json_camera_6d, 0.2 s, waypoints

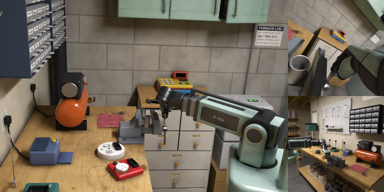R 107 103 1608, 3 82 57, 19 -56 81, 0, tips 14 41 123, 23 48 125, 6 50 125, -10 42 61. Camera 738, 5 -94 -33
{"arm": {"position": [0.107, 0.103, 1.608], "rotation": [-0.981, -0.084, 0.175, 0.192, -0.561, 0.805], "gripper": 0.000, "thumb": [0.014, 0.041, 0.123], "index": [0.023, 0.048, 0.125], "middle": [0.006, 0.050, 0.125], "ring": [-0.010, 0.042, 0.061]}}

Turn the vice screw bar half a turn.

{"arm": {"position": [0.105, 0.106, 1.631], "rotation": [-0.992, -0.088, 0.091, 0.124, -0.527, 0.841], "gripper": 0.000, "thumb": [0.015, 0.044, 0.123], "index": [0.024, 0.049, 0.125], "middle": [0.006, 0.050, 0.125], "ring": [-0.010, 0.042, 0.061]}}
